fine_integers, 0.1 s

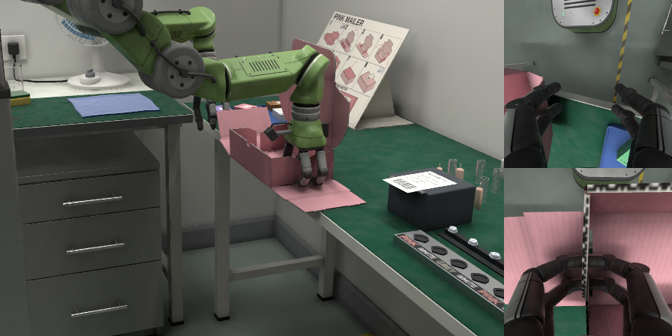R 514 -114 751, 1 0 -100, -4 100 0, 0, tips 19 -8 128, 18 4 128, -18 7 129, -18 -8 129. L 446 279 793, 2 -34 -94, -3 94 -34, 80, tips 18 47 147, 18 -49 146, -18 -50 147, -18 47 147. Base. Camera -136 -1403 1281, 36 88 -32, 93 -38 2
51358,-11443,75147,-562,31341,55,0,1891,-820,12845,1842,431,12808,-1842,719,12884,-1842,-775,12873,44628,27946,79277,-472,30828,-5404,7992,1833,4730,14688,1842,-4862,14626,-1842,-5003,14655,-1842,4720,14658,0,0,0

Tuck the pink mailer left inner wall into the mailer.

51029,-11529,74296,-484,31476,55,25,1867,434,11991,1842,-1500,11451,-1842,-1476,11417,-1842,1424,11411,44870,24609,82704,-428,30919,-5415,7511,1833,4430,14688,1842,-4649,14651,-1842,-5103,14655,-1842,4420,14658,-1,13,4
